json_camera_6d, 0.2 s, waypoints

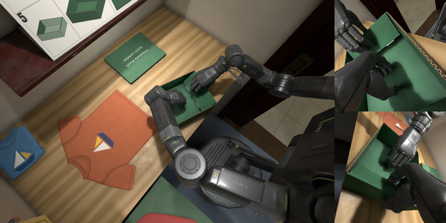R 169 -109 908, -9 37 93, -91 34 -22, 42, tips 15 19 124, 21 75 125, 4 76 125, -12 76 122, -28 78 110. L 43 -20 910, -6 35 93, -88 43 -22, 36, tips 16 -21 125, 21 -73 126, 4 -73 125, -13 -73 122, -27 -75 109. Base. Camera 857, 6 -35 -93
{"right": {"position": [0.169, -0.109, 0.908], "rotation": [0.399, 0.865, -0.303, -0.913, 0.344, -0.222], "gripper": 0.042, "thumb": [0.015, 0.019, 0.124], "index": [0.021, 0.075, 0.125], "middle": [0.004, 0.076, 0.125], "ring": [-0.012, 0.076, 0.122], "little": [-0.028, 0.078, 0.110]}, "left": {"position": [0.043, -0.020, 0.910], "rotation": [0.477, 0.833, -0.279, -0.876, 0.428, -0.221], "gripper": 0.036, "thumb": [0.016, -0.021, 0.125], "index": [0.021, -0.073, 0.126], "middle": [0.004, -0.073, 0.125], "ring": [-0.013, -0.073, 0.122], "little": [-0.027, -0.075, 0.109]}, "base": [0.000, 0.000, 0.000]}

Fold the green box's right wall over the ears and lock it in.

{"right": {"position": [0.169, -0.109, 0.914], "rotation": [0.412, 0.858, -0.308, -0.909, 0.364, -0.201], "gripper": 0.042, "thumb": [0.015, 0.018, 0.125], "index": [0.021, 0.076, 0.125], "middle": [0.003, 0.074, 0.125], "ring": [-0.012, 0.076, 0.122], "little": [-0.028, 0.078, 0.110]}, "left": {"position": [0.042, -0.010, 0.922], "rotation": [0.477, 0.831, -0.287, -0.877, 0.427, -0.221], "gripper": 0.032, "thumb": [0.017, -0.023, 0.125], "index": [0.021, -0.069, 0.125], "middle": [0.004, -0.073, 0.124], "ring": [-0.013, -0.072, 0.122], "little": [-0.027, -0.075, 0.109]}, "base": [0.000, 0.000, 0.000]}
